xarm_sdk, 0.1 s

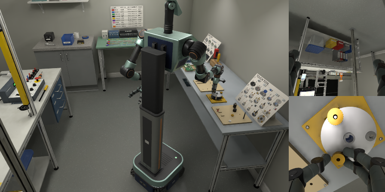R 565 -203 926, 0 0 -100, -95 -31 0, 21, tips 0 -20 146, 12 19 147, -12 19 147. L -28 299 882, -76 10 -65, -14 -99 0, 126, tips 0 75 145, 12 -74 147, -12 -74 147. Base. Camera -1138 -912 1964, 60 59 -54, 69 -72 -1
right.set_servo_cartesian([564.9, -202.6, 925.8, -180.0, -0.2, -72.2])
right.set_gripper_position(143)
right.move_thumb(0.0, -19.7, 145.7)
right.move_index(11.5, 18.7, 146.6)
right.move_middle(-11.5, 18.6, 146.9)
left.set_servo_cartesian([-27.5, 298.7, 881.6, 179.7, 49.8, -8.2])
left.set_gripper_position(850)
left.move_thumb(0.0, 75.1, 145.5)
left.move_index(11.5, -74.1, 146.5)
left.move_middle(-11.5, -74.1, 146.5)
base.move(0.0, 0.0, 0.0)

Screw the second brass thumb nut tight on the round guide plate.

right.set_servo_cartesian([564.1, -201.4, 924.8, -180.0, -0.2, -70.7])
right.set_gripper_position(166)
right.move_thumb(0.0, -20.4, 145.6)
right.move_index(11.5, 20.2, 146.6)
right.move_middle(-11.5, 20.7, 147.0)
left.set_servo_cartesian([-27.5, 298.6, 881.6, 179.7, 49.8, -8.2])
base.move(-0.1, -0.1, 0.0)
